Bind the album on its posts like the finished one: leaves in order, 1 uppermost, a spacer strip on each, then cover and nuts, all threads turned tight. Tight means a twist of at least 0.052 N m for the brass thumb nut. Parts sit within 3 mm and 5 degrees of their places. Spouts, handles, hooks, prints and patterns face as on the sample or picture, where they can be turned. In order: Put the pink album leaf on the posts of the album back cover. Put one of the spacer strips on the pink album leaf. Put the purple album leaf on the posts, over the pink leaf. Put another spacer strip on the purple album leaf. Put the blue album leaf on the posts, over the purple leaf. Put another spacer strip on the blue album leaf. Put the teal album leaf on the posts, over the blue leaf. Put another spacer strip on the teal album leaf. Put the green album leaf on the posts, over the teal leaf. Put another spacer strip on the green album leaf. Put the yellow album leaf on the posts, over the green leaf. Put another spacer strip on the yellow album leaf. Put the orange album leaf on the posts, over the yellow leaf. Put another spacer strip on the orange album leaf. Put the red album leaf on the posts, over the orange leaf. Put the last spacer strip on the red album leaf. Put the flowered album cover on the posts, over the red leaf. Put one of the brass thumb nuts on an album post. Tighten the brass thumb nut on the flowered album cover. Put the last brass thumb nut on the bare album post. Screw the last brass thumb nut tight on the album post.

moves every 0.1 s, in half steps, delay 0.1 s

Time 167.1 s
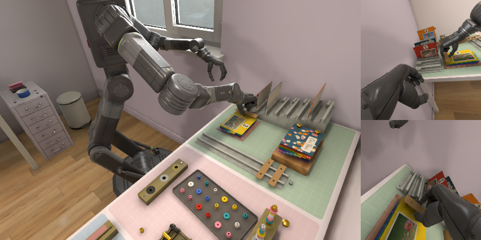C537 R573648455527596503566479573010t515529624i515564625m506543572r490540564l478539558e495576383 L545631515505593463407518531031t515476624i521430625m504431625r488430622l472428609e453593582

Rt500498500i500501500
Rt500498500i500502500
Rt500497500i500503500
Ri500505500m500500501r500500501l500500501
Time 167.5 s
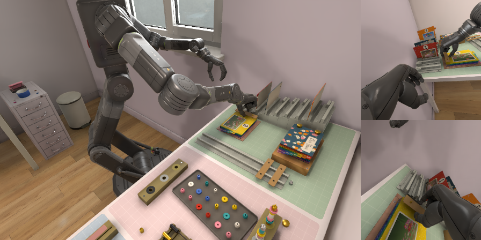C537 R573648455527596503566479573012t515526624i515565625m506543572r490540564l478539558e495577383 L545631515505593463407518531031t515476624i521430625m504431625r488430622l472428609e453593582

hold
Rm500500502r500500502l500500501
Rr500500501
Rl501500501
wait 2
R498478500500502500500t500504500i499495500
